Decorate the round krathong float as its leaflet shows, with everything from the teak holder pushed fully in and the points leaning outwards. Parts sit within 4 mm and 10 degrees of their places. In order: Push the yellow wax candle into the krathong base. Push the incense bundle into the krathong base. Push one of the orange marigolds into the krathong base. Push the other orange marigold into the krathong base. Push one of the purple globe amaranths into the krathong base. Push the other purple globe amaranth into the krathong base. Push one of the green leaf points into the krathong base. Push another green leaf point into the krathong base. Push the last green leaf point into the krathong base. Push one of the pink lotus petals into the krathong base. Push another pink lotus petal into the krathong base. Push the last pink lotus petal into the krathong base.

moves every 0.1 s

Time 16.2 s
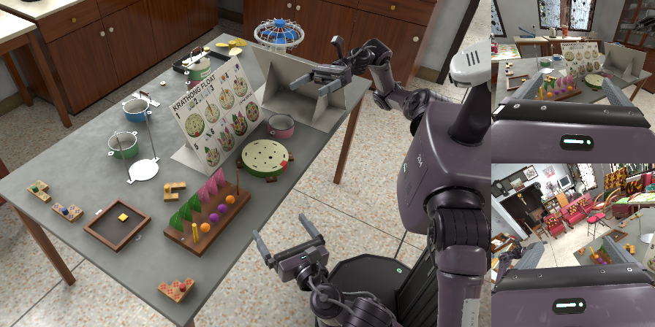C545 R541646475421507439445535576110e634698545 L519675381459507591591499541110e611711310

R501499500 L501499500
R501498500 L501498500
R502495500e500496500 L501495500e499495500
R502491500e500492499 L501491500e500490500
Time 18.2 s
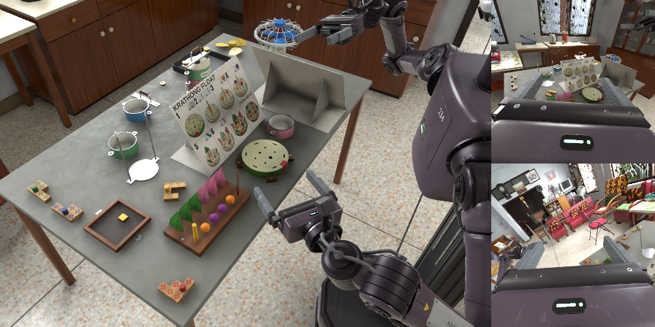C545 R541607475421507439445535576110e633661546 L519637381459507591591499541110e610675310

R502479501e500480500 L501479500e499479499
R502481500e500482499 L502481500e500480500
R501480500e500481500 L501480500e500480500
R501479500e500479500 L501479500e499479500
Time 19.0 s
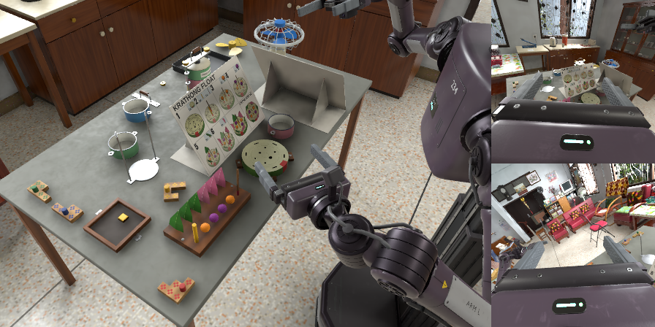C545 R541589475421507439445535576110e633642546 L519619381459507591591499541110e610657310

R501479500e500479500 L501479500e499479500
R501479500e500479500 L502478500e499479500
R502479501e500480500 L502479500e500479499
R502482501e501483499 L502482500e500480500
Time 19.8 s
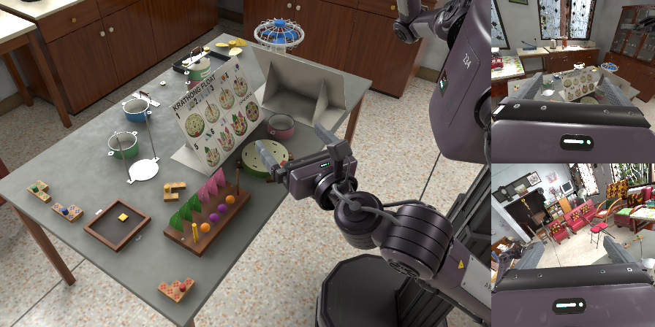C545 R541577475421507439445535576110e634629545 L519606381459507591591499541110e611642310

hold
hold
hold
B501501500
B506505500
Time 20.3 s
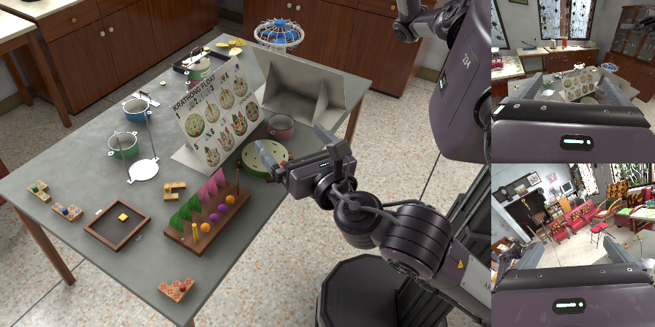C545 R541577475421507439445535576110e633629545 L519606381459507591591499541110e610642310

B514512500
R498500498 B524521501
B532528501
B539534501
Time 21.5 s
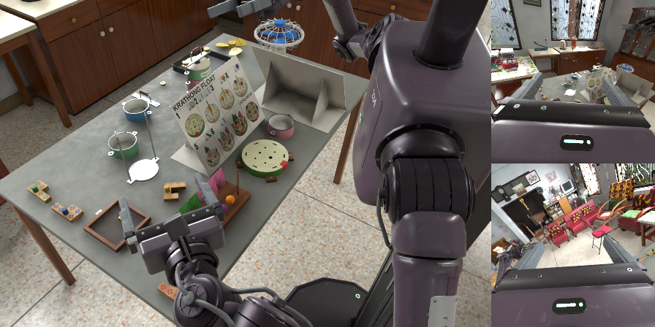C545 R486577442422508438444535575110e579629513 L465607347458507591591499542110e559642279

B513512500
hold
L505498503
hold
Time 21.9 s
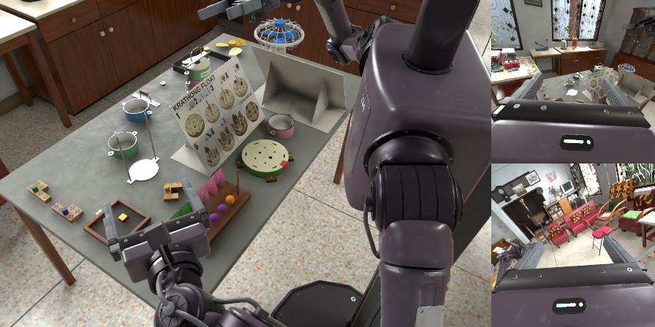C545 R483576440422507438444535575110e575630511 L462606346458507591591499542110e555642276

hold
hold
hold
hold
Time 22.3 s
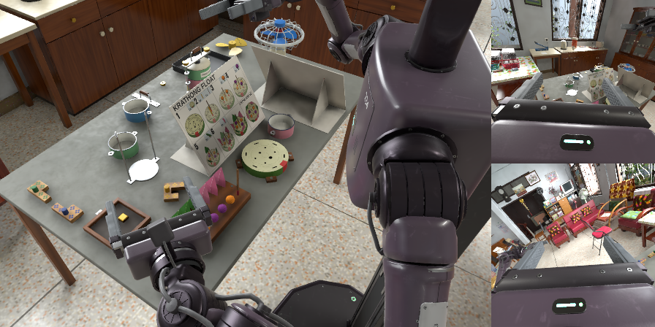C545 R483577440422507438444536575110e575629511 L462606346458507591591499542110e555642276

hold
hold
hold
R501512498503501497460
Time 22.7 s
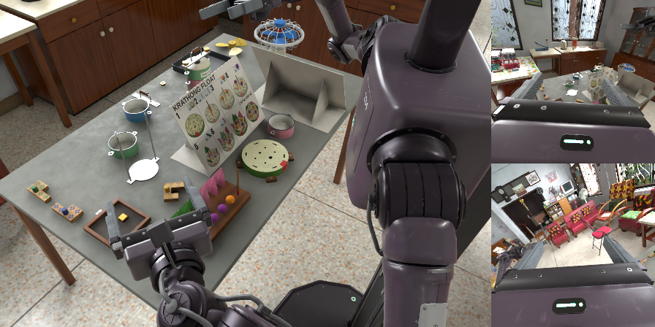C545 R483576440422507438444535575110e575629511 L463606346458507591591499542110e555642276

R498525495506501493460
R498536492507501492460
R498544490507501492500
R498549490506501492460
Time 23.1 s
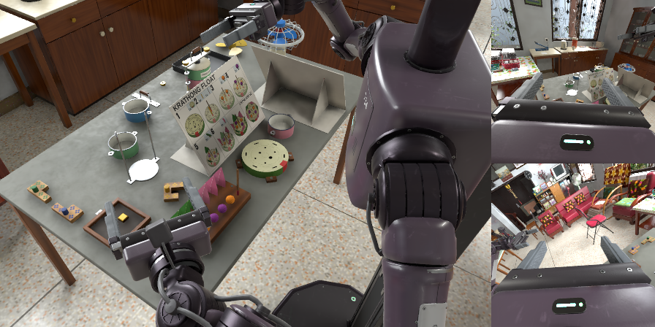C545 R482592437422522441450534579093e577627512 L462606346458507591591499542110e555642276

R498551490506502493460
R498552490507502493460
R497551491507501492464
R497551491507501492500
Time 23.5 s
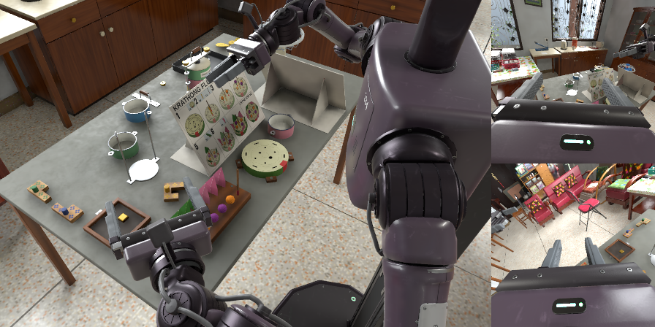C545 R480615432424536446455532584035e580629511 L462606346458507591591499542110e555642276

R497552491507502492500
R497551492507502492500e491513492
R497550492507502492500e489517490
R497551492507502492500e489519488
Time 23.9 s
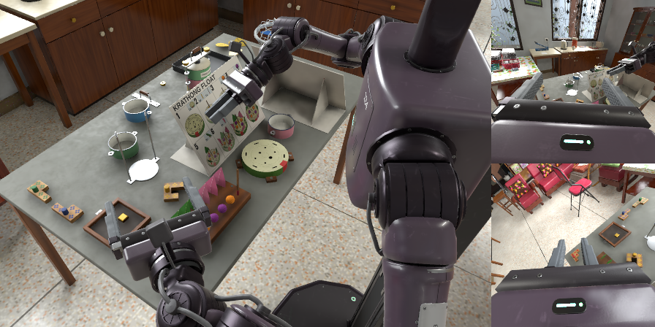C545 R478638428428551452461528588028e577634508 L462606346458507591591499542110e555642276

R497552492507502493500
R497551492507502493500
R497551492507502492500
R497551493507501492500
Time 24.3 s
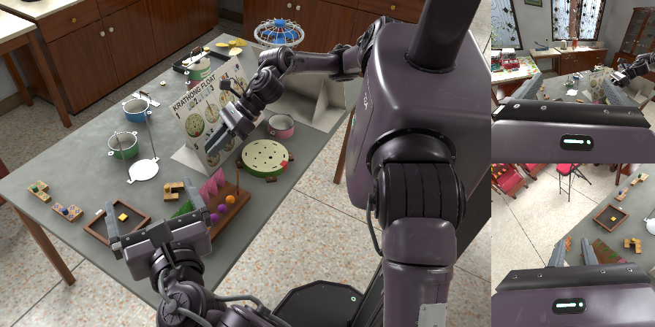C545 R475661424434564460467522592028e573642502 L462606346458507591591499542110e555642276

R497551493507502493500
R496551493507502493500
R496551493507502493500
R496551494507502493500
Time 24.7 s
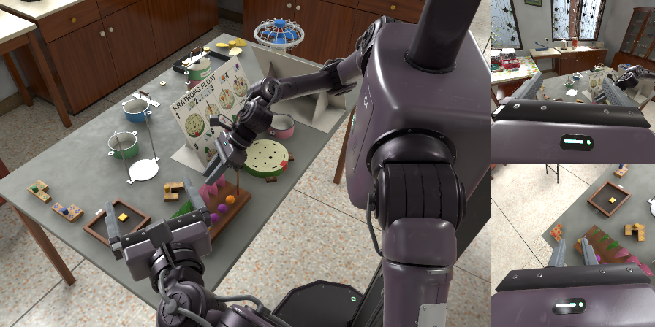C545 R473685421441575470471516594028e569649495 L462606346458507591591499542110e555642276

R496550494507502493500e490514480
R496550494507502493500e489514479
R496549494507502493500
R495544495507502493500
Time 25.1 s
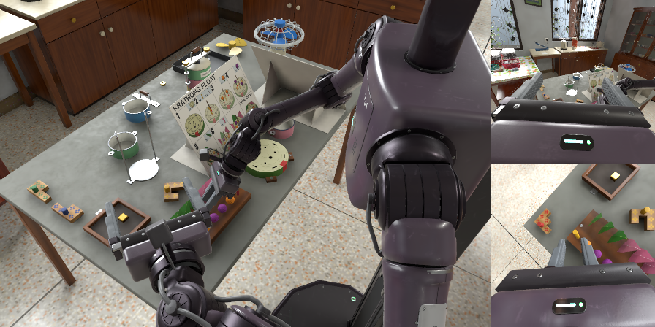C545 R471708418449584480475508597028e564655486 L462606346458507591591499542110e555642276

R495538496507503493500
R496531497506503494500
R496524498506502495500
R498513500504501497500
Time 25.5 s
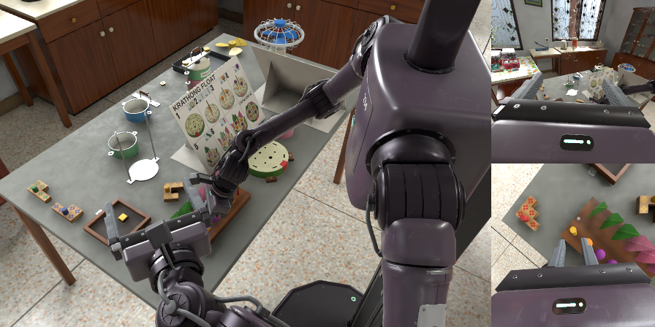C545 R468723416457590491479500598028e557657478 L462606346458507591591499542110e555642276

R501503500
hold
hold
hold
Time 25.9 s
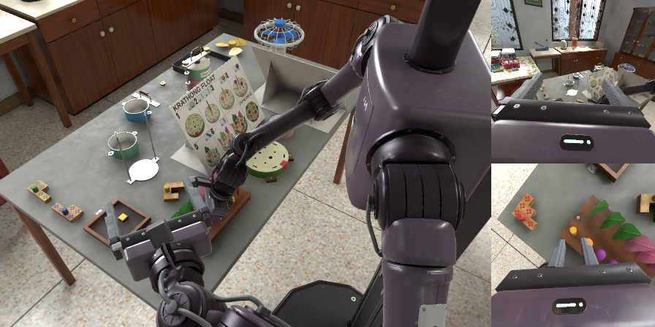C545 R468724416458591492479500598028e556658477 L462606346458507591591499542110e555642276

hold
R500499501
hold
hold
hold
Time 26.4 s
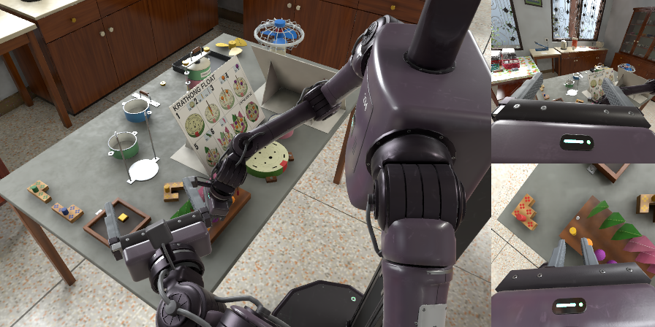C545 R468724416458590492479500598028e556658477 L462606346458507591591499542110e555642276

R496511500
R490522499
R488523499
R489521499
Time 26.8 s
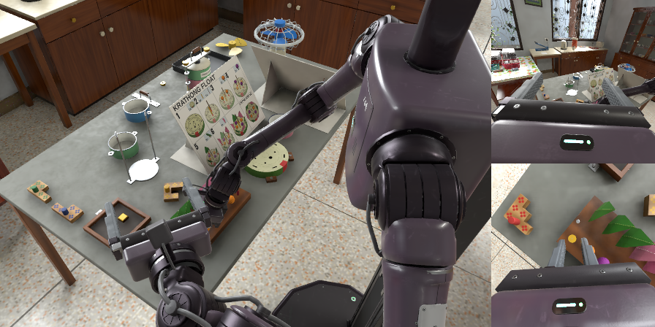C545 R463732415458591492479500598028e552657475 L462606346458507591591499542110e555642276

R492517499499500500500e493502488
R495513499
hold
R500501501
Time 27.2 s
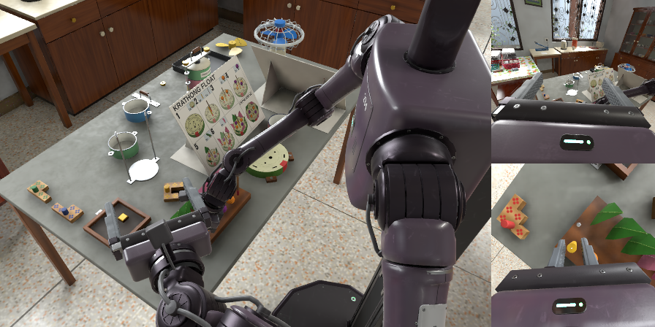C545 R461737415459591491479500598028e550658472 L462606346458507591591499542110e555642276

hold
hold
R501499500500500500472
hold
hold
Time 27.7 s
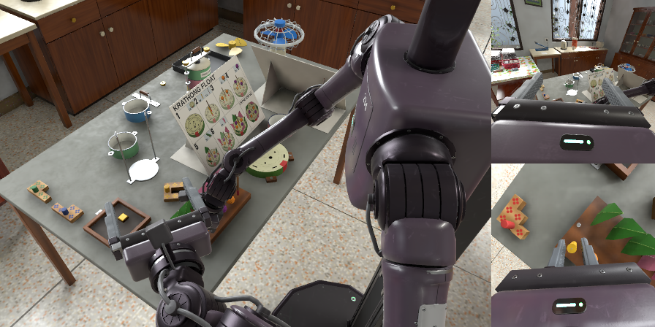C545 R461737415459591491479500598028e550658471 L462606346458507591591499542110e555642276

hold
hold
hold
R501497501
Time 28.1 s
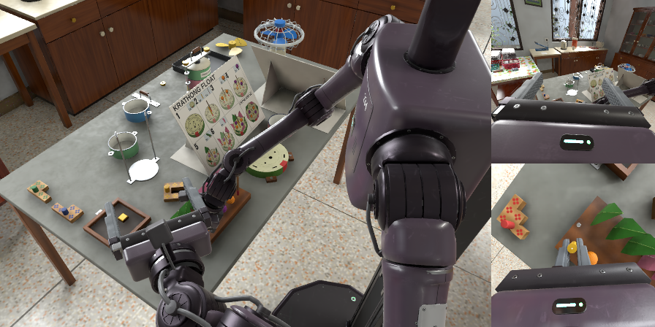C545 R461737415459591491479500598012e550658471 L462606346458507591591499542110e555642276

R501487501
R502476502500501500500
R507467506500505500500
R514464512500509500500
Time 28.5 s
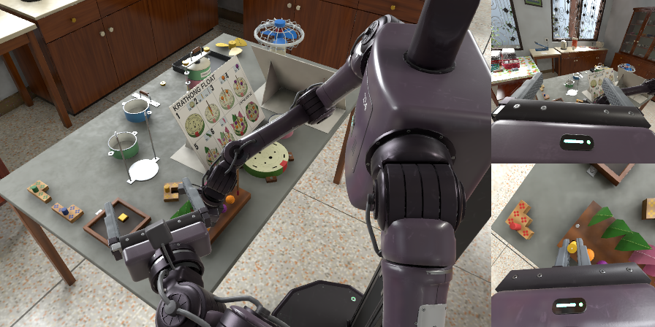C545 R461730415459591492481500598012e552658474 L462606346458507591591499542110e555642276

R524468521500511500500
R532474529500512500500e533504514
R535482535500513500500e538503515
R536487538500513500500
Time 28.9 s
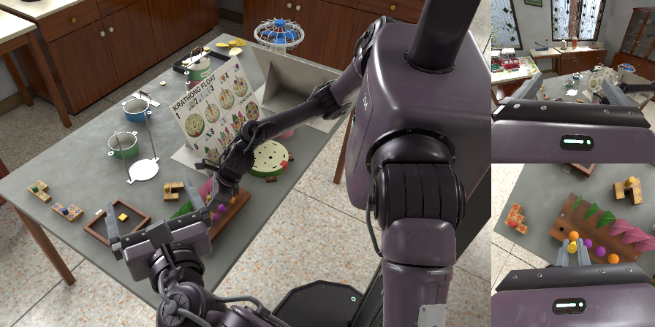C545 R474716427457590500500501600012e566659481 L462606346458507591591499542110e555642276

R535491540500512499500
R534494541501512499500
R533496542501512500500
R533497543500512500500
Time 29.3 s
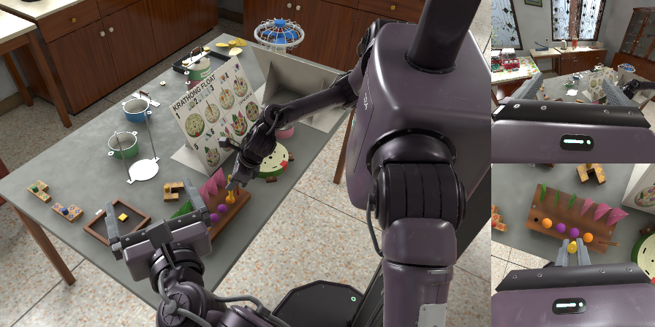C545 R489713445458591508519500598012e582654491 L462606346458507591591499542110e555642276

R532498544500512500500e534479520
R530500544500512500500
R529501544500513500500
R528501545500513500500
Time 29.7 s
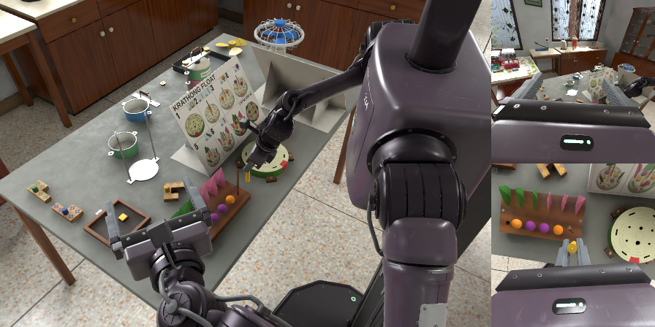C545 R502712464460591515537501593012e596642501 L462606346458507591591499542110e555642276

R527502546500512500500
R526502547500512500500e516464517
R524503547501512500500
R523504546501512500500
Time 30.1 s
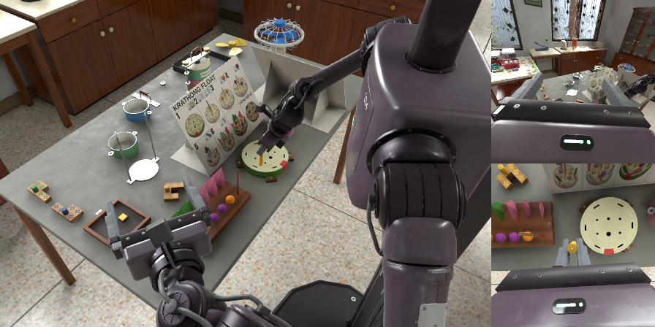C545 R513714485464591522554501584012e604625509 L462606346458507591591499542110e554642276

R521505545500512500500e504469510
R518507543500512499500
R515508537500512499500
R511509529501511500500
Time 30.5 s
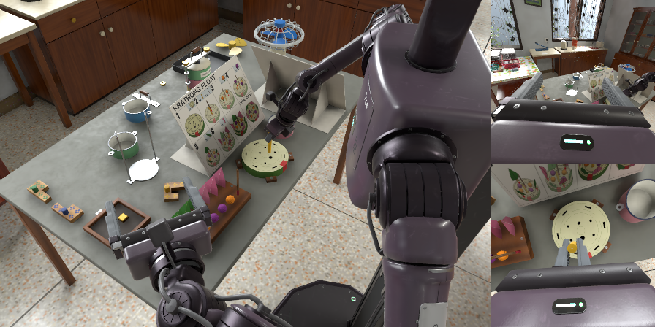C545 R521717503469591528568501573012e605615512 L462606346458507591591499542110e555642276

R507512517501508500500
R503513507500505500500
R501508501
hold
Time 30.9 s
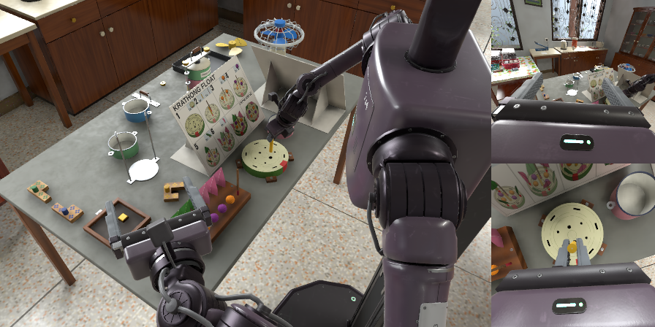C545 R523722508472591531574500567012e606618511 L462606346458507591591499542110e555642276

hold
hold
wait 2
R502499499
hold
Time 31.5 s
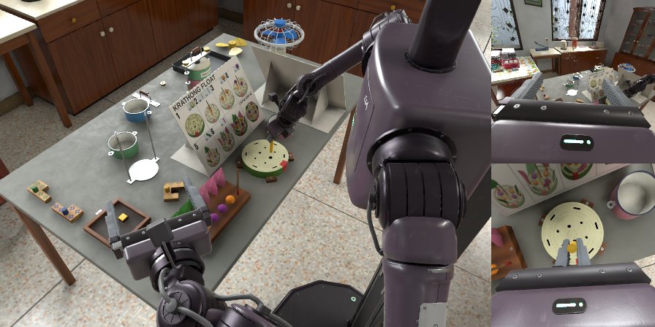C545 R523722508472591531574500567012e606618511 L462606346458507591591499542110e555642276

hold
R501499500
hold
R501500500
R501505500
R501510501
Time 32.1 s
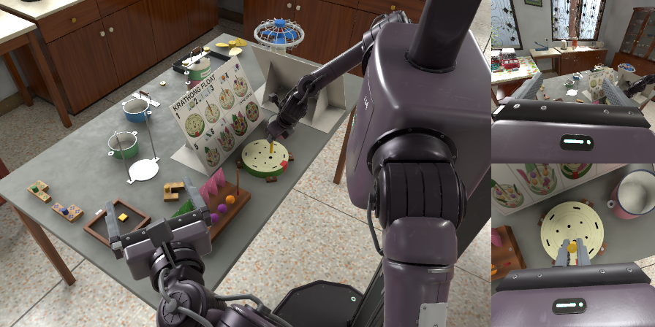C545 R523723508472591531574500567012e606619511 L462606346458507591591499542110e555642276

R501513501
R501512500
R501508500
R501505500
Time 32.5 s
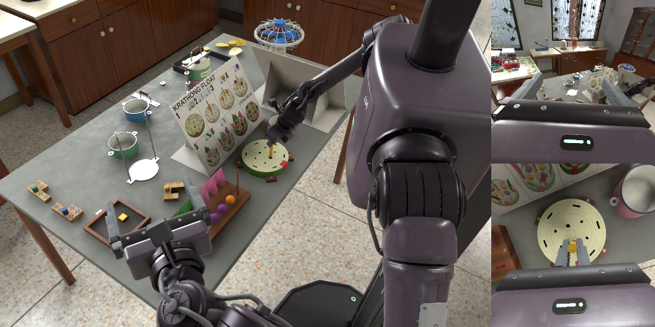C545 R523728508472591531574500567012e606622509 L462606346458507591591499542110e555642276

R502505500
R501506500
R501508499
R501510499
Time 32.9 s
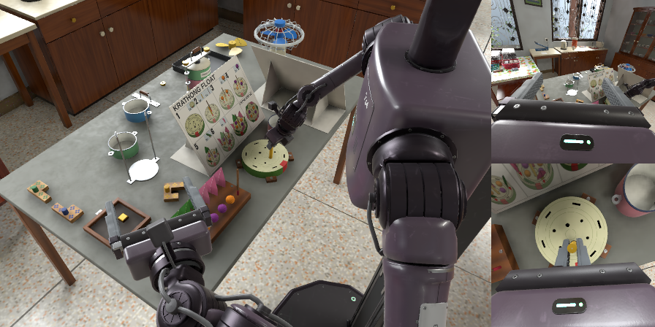C545 R523731508472591531574500567012e606625508 L462606346458507591591499542110e555642276

R501511499
R501510500
hold
R501501500
hold
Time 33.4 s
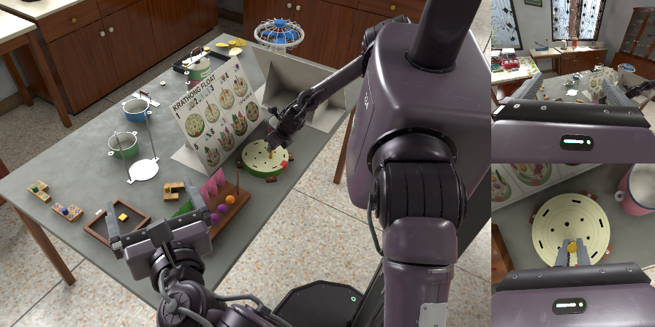C545 R523735508472591531574500567012e606628507 L462606346458507591591499542110e555642276

hold
R501500500500500500516
hold
hold
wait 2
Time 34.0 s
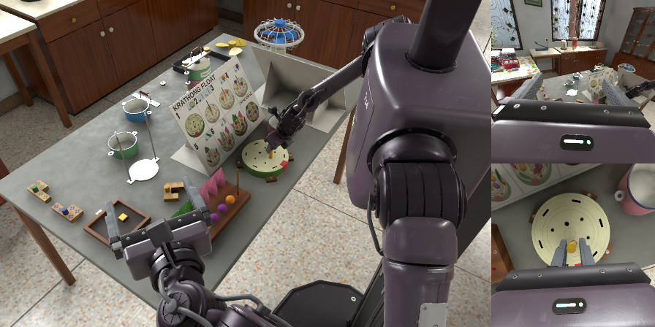C545 R523735508472591531574500567021e606628507 L462606346458507591591499542110e555642276

hold
R503494498
R506485495
R509473491500500500497
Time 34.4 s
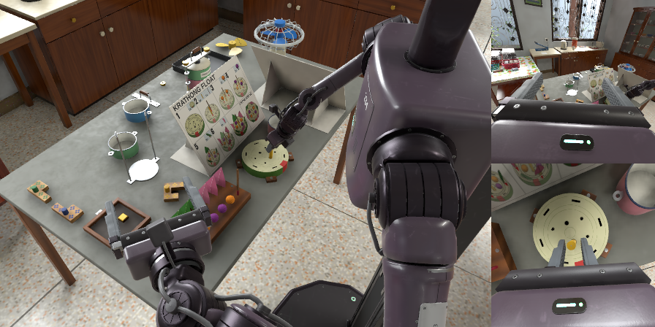C545 R524732507472591531574500567028e607625508 L462606346458507591591499542110e555642276

R511463486e501467513
R507459477e500472510
R500461467e501492502
R492467462e509525488
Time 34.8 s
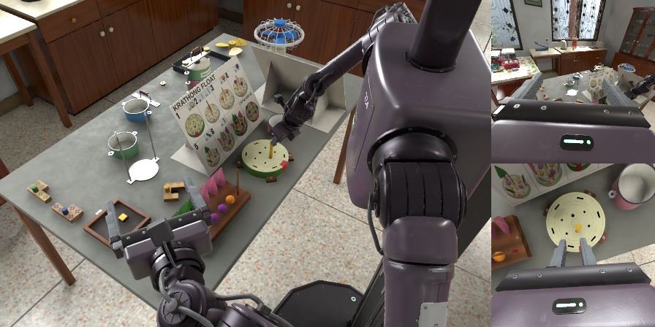C545 R526715497471591531574501567025e607614512 L462606346458507591591499542110e555642276

R484475458501501500500e511558471
R477484456e500575458
R472490455e486578449
R469496455
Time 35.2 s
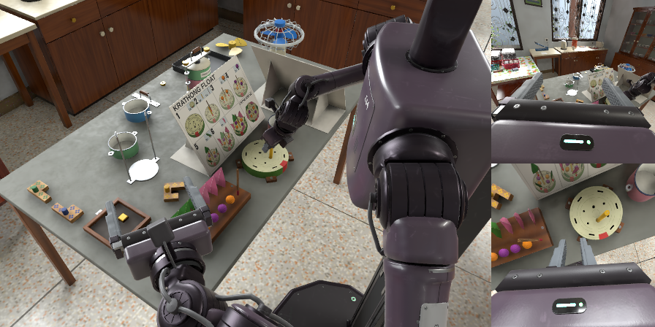C545 R517707479472590532575500567025e607642496 L463606346458507591591499542110e555642276

R467501456
R468506461
R470513468
R474522480
